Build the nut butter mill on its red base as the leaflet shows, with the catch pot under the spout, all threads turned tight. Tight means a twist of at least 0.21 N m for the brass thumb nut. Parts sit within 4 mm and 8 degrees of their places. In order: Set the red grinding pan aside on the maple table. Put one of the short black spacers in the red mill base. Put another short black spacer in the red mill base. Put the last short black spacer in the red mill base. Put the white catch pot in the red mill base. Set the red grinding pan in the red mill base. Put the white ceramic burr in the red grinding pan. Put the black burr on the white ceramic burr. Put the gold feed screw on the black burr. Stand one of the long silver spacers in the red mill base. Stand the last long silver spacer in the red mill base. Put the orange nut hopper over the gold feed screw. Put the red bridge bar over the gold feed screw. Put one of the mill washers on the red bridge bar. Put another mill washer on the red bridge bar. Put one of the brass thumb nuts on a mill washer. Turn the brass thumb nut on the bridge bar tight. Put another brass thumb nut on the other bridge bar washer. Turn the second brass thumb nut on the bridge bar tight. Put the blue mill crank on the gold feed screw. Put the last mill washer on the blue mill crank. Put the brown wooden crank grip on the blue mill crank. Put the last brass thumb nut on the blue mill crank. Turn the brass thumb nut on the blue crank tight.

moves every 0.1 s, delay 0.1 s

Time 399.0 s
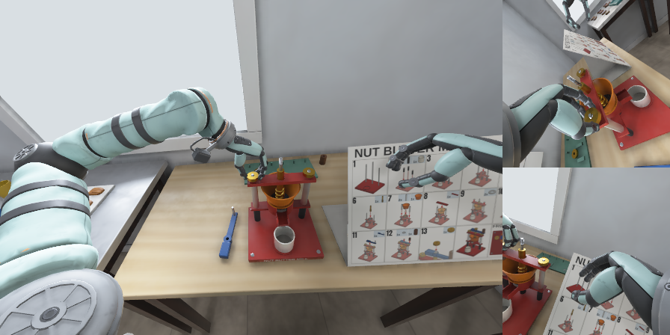C539 R559554307455586523516482597026t513520605i520559605m506559605e621537217 L492570332501600499402500480018t511478604i524446605m503448605e399541314 E528529

hold
hold
L501498496500507500500
L501498496500513500500
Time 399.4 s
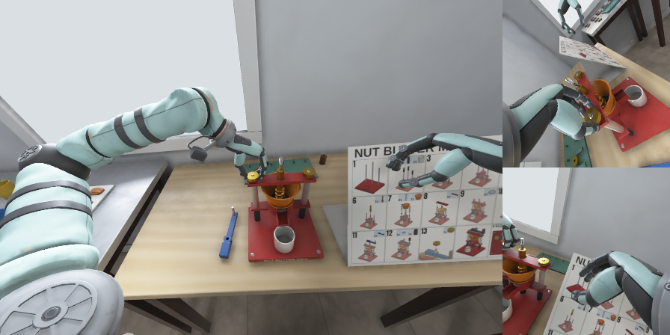C539 R559554307455586523516482597026t513520605i520559605m506559605e621537217 L492570332501600499401501487018t512478604i522446605m503448605e399542315 E528529

L501498496500516500500t506468486i495522490
L501498495500516500500
L500498495500510501500
hold
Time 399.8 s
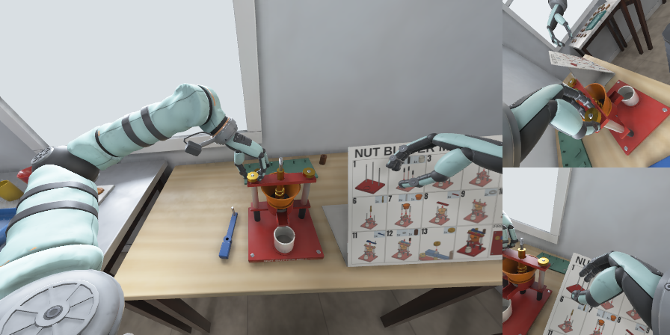C539 R559554307455586523516482597026t513520605i520559605m506559605e621537216 L492570331501600499400501508019t514478604i522445605m503449605e401544316 E528529

Lt504467485i494524489m501508496
L500498495500501500500
hold
hold
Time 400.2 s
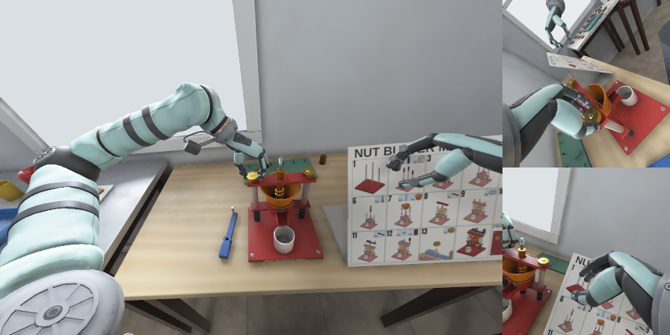C539 R559554307455586523516482597026t513520605i520559605m506559605e621537216 L492570331501600499400501509019t514478604i520445605m503449605e401545317 E528529

L500498495500507500500
L500498495500514500500
L500498495500516501500
L500498495500516501500
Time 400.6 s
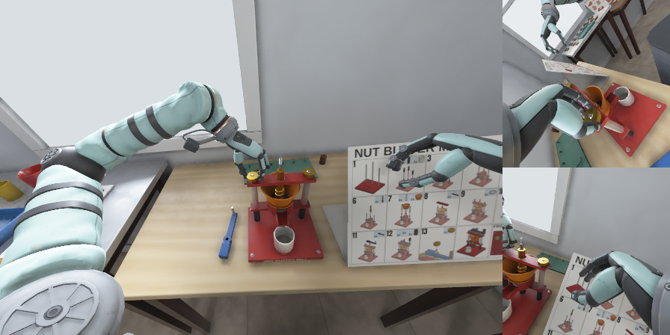C539 R559554307455586523516482597026t513520605i520559605m506559605e621537216 L492570331501600499402501522019t515478604i519445605m503449604e402546317 E528529

L500498495500510500500
L499498495500504500500
L499498494
hold
